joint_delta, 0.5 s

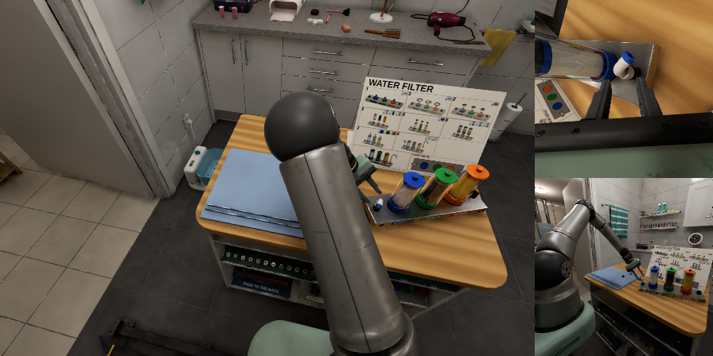R joints -41 48 -36 104 -23 52 -2, 527 -34 81, -7 -72 -69, -53 61 -59, 32. Torso joints 505. Base. Camera 8 167 712, 63 14 -77, 22 -98 0

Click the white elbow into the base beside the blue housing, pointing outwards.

R537344476664598220639500 B500500500
